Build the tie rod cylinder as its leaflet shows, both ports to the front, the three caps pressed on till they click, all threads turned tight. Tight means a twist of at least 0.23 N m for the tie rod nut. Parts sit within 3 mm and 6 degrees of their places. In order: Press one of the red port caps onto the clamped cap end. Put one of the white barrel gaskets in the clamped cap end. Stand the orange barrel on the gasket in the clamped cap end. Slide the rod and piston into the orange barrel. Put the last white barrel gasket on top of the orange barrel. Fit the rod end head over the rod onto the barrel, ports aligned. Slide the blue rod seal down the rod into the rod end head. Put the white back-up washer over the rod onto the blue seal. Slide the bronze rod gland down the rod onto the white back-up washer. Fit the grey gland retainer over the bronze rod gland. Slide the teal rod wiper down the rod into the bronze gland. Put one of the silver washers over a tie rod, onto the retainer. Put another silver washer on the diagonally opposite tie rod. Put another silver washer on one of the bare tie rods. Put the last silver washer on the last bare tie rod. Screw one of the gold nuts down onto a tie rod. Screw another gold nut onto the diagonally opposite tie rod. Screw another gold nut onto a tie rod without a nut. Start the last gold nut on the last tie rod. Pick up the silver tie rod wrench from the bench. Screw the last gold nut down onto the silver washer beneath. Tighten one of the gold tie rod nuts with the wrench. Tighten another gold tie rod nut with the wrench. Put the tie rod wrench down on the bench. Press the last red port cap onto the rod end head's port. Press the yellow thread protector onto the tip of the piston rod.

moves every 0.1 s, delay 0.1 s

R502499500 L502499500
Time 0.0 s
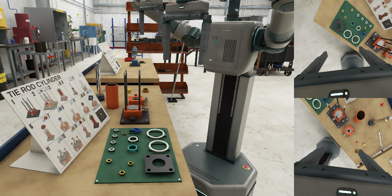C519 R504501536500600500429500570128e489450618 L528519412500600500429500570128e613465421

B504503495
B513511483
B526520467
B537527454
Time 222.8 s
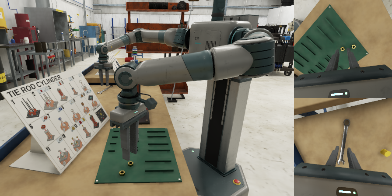C519 R420595606500600500595500470034e485503656 L486595387500600500453500412031e570512382

L501526501500486500500
L501519501
L501510500500497500469
hold
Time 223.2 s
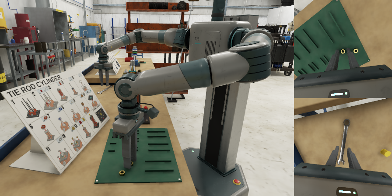C519 R420595606500600500595500470034e485504656 L486602387500600500464500407029e569515383

hold
hold
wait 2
L501482506500497500500
L500465513500493500500
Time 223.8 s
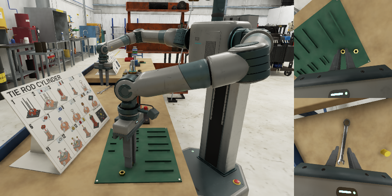C519 R420595606500600500595500470034e485504656 L486602387500600500465500406016e569515383

L497448530500483501500
L496442546500474500500
L494441559501467500500
L493443566501463500500e480466513
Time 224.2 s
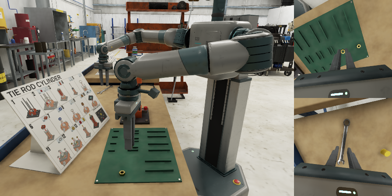C519 R420595606500600500595500470034e485504656 L484585399499600499487499401016e567506383

L493444569501461500500
L494444569501460500500
L494444570501460500500
L494444569501460500500
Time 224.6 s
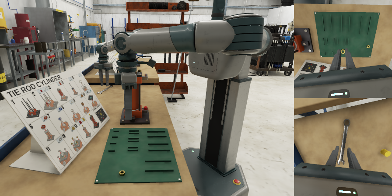C519 R420595606500600500595500470034e485504656 L482570418499600500524500403016e563497386

L493444569500460499500
L493444569500460499500
L493444570500460500500
L494444570501460500500
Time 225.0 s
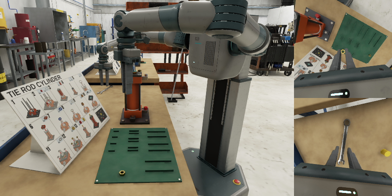C519 R420595606500600500595500470034e485504656 L479551442500600499567500426016e551483398

L494445570501460500500
L494445570501460500500
L493447571500459500500e474457554
L492452574500458500500e475459558
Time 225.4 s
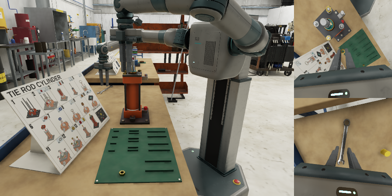C519 R420595606500600500595500470034e485504656 L476534464500600500592500461016e543470412

L492463576500457500500e475465561
L492478576501457501500e476474560
L494500564501463501500
L496520549501471501500
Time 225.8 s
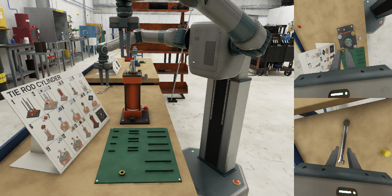C519 R420595606500600500595500470034e485504656 L473525488500600499600500505016e536460430

L498536530501482500500
L500543515
L501534506
L502520502
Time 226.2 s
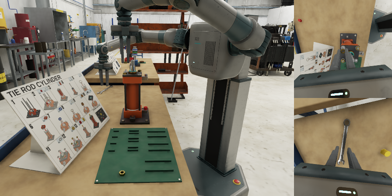C519 R420595606500600500595500470034e485504656 L472537495500600500598500521016e532464434

hold
hold
hold
hold
L501503499500490500500
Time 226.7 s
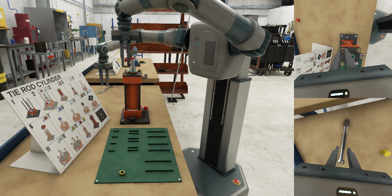C519 R420595606500600500595500470034e485504656 L472539496500600500598500521016e532465434

L501507499500481500500
L501510499500482501500
L502510499500492501500
L502507499500520500500
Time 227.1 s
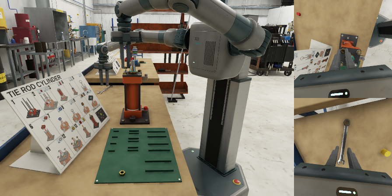C519 R420595606500600500595500470034e485504656 L472541495500600500594500535016e532465434

L502504500500547500500
L501504500499567500500
L501504499499577500500
L500504500500580500500
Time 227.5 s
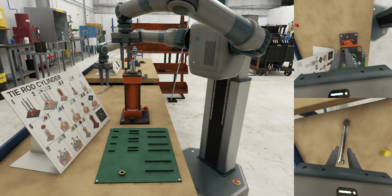C519 R420595606500600500595500470034e485504656 L472542495500600500599500490016e530469433

L500504499500580500500
L501504500500579500500
L500502500500579500500
L500502500500578500500
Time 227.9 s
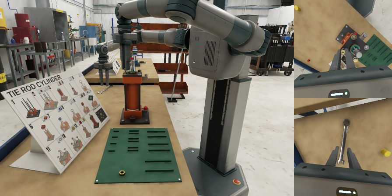C519 R420595606500600500595500470034e485504656 L472542495500600500558500418016e529476431

L501502500500579500500
L501502500500578500500
L501502501500579500500
L501502501500579500500
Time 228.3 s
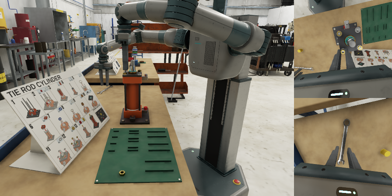C519 R420595606500600500595500470034e485504656 L472542495500600500488500401016e528479431

L501502501500579500500
L501502500500578500500
L501502500500578500500
L501502500500579500500
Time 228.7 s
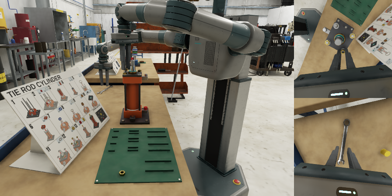C519 R420595606500600500595500470034e485504656 L472542496500600500412500452016e527484431

L501502500500579500500
L501502500500579500500
L501502500500578500500
L501502500500579500500
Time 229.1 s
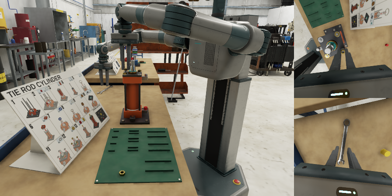C519 R420595606500600500595500470034e485504656 L472542496500600500406500534016e526488430

L501502500500579500500
L501502500500579500500
L501502500500578500500
L501502500500574500500
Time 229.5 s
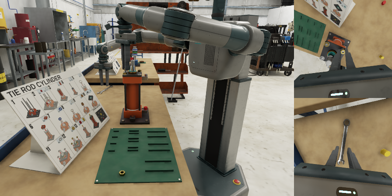C519 R420595606500600500595500470034e485504656 L473542495500600500463500593016e525490430

L501502500500555500500
L501502500500533500500
hold
hold
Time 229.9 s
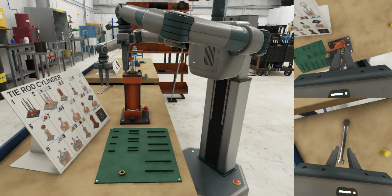C519 R420595606500600500595500470034e485504656 L473542495500600500518500598016e525491430

hold
hold
L501501500500476500510e502481502
L500500500500452500509
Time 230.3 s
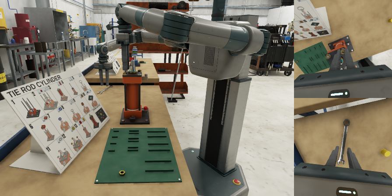C519 R420595606500600500595500470034e485504656 L473542495500600500520500598019e525491430

L500498499500433501500
L501497500500426501500
L502498499500423500500
L502498500500421500500
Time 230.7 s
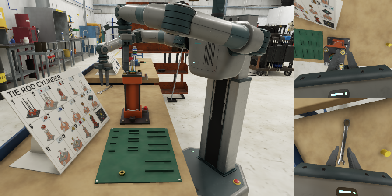C519 R420595606500600500595500470034e485504656 L472543496500600500454500589025e527484430

L502499500500420500500
L502499500500420501500
L501499500500419501500e503486502
L502499499501419501500
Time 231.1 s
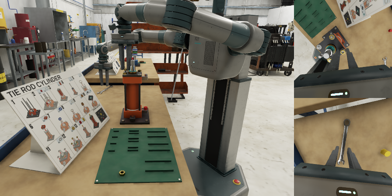C519 R420595606500600500595500470034e485504656 L472543496500600499403500523025e527481431

L501499499501419501500
L501499499501420501500
L501499500501420500500
L501498500500420500500
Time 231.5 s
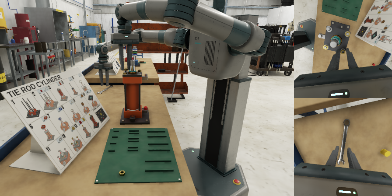C519 R420595606500600500595500470034e485504656 L472543495500600500420500440025e529476431

L502499500500419500500e503482507
L502499500500419500500
L502499500500419501500
L502499499500420501500
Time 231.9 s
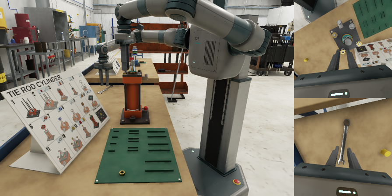C519 R420595606500600500595500470034e485504656 L472543496500600500484500401025e530471432

L502499499500420501500
L501499499500420500500
L501499499500419500500e505478513
L501498500501419500500
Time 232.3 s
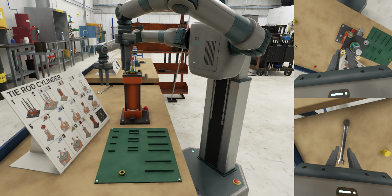C519 R420595606500600500595500470034e485504656 L472543496500600500573500431025e532463435

L501498500500419501500
L502498500500422501500
L502499500500441500500
L502499500500468500475
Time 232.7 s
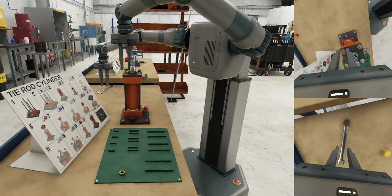C519 R420595606500600500595500470034e485504656 L472543496500600500600500501025e533457438

L501499499500507500500
L501499499500541500500
L501499499500565500500
L501499499500576500500
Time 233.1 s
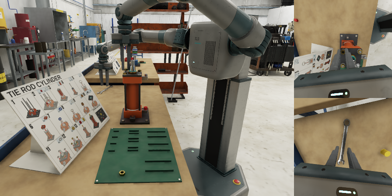C519 R420595606500600500595500470034e485504656 L472543496500600500599500512016e534456439

L501499499500580500500
L500499499500581500500
L500499499500582500500
L500499499500582500500
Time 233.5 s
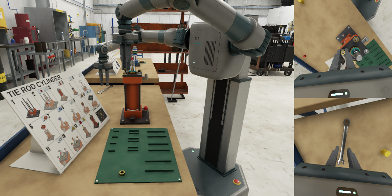C519 R420595606500600500595500470034e485504656 L473543496500600500576500435016e532464435

L500499499500582500500
L500499499500582500500
L500499500500581500500
L500499500500580500500e495517498
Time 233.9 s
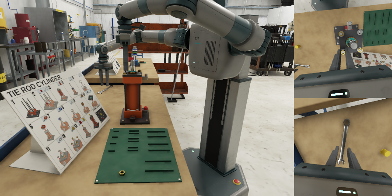C519 R420595606500600500595500470034e485504656 L473543495500600500487500401016e529473432

L500499500500579500500
L500499500500578500500
L500499501501578500500
L500499501501578500500
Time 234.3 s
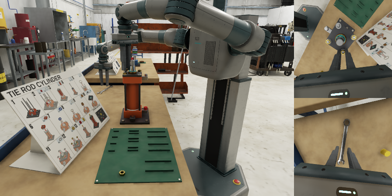C519 R420595606500600500595500470034e485504656 L473543495500600499423500436016e529476431

L500499501500578500500
L500499501500578500500
L501499501500578500500
L501499501500578500500
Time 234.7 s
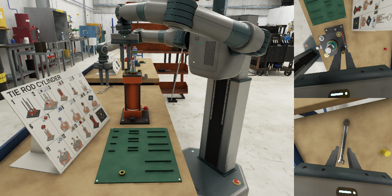C519 R420595606500600500595500470034e485504656 L472543495500600500403500525016e527482430

L501499501500578500500
L501499501500579500500
L502499501500579500500
L502499501500578500500
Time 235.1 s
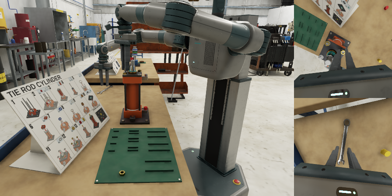C519 R420595606500600500595500470034e485504656 L472543495500600500446500584016e527485430

L502499501500571500500
L502499500500550500500
hold
hold
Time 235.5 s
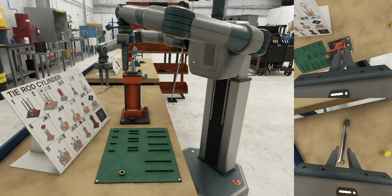C519 R420595606500600500595500470034e485504656 L472543495499600500523500597016e526488430

hold
hold
hold
L502499500500476500510e502480504
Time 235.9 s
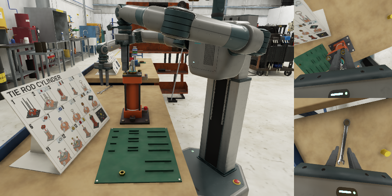C519 R420595606500600500595500470034e485504656 L472543495499600500528500596016e526488430

L502499500500452500509
L501498499500432500500
L501499499500424500500e503481504
L501499499501421500500
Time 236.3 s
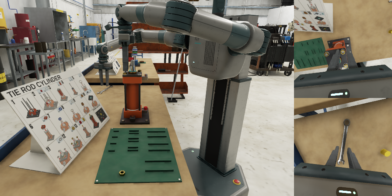C519 R420595606500600500595500470034e485504656 L472543496500600500480500598025e527481430

L501499500500420500500
L502499500500419500500
L502498500500419500500
L502499500501419501500
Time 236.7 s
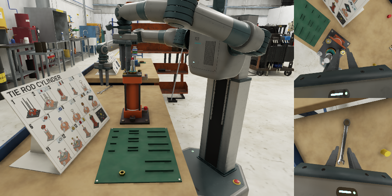C519 R420595606500600500595500470034e485504656 L472543496500600500413500548025e528477432

L502498499501420501500e504483504
L502499499501423501500
L501498499500426500500e501491505
L501499500500426500500
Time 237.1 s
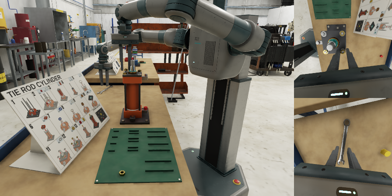C519 R420595606500600500595500470034e485504656 L472543495500600500406500466025e530471432

L501499500500424500500
L502499500500422501500
L502499500500420501500
L502499500500420501500e505479510
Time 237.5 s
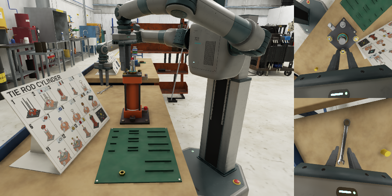C519 R420595606500600500595500470034e485504656 L472543495500600500461500408025e531467434

L501499500500419501500
L501499499501420500500
L501499499501419500500
L501498499500419500500
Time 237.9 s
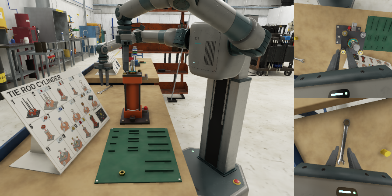C519 R420595606500600500595500470034e485504656 L472543496500600500546500411025e533460437

L502498499500419500500e506475519
L502498500500420501500
L502499500500421501500
L501499499500437501500e506477523
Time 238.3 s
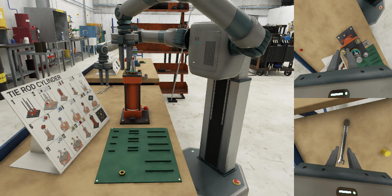C519 R420595606500600500595500470034e485504656 L472543496500600500595500468025e534454441

L501499499500461500475
L501499499500499500500
L501499499500535500500
L501499499500561500500
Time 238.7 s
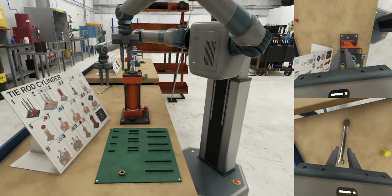C519 R420595606500600500595500470034e485504656 L472543496500600500599500514016e536449445

L501499499500574500500
L501499499500580500500
L501499499500581500500
L500499499500582500500
